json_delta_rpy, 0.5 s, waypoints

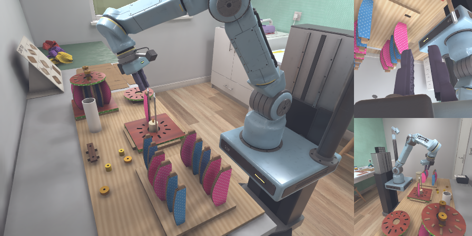R 487 -158 257, -27 28 -92, -72 -69 0, 17. Base. Camera 677 475 540, -38 -76 -53, -89 45 0

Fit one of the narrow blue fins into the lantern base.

{"arm": {"position": {"x": 40.1, "y": 120.6, "z": -51.0}, "rotation": {"roll": 0.2, "pitch": 0.4, "yaw": 39.2}}}
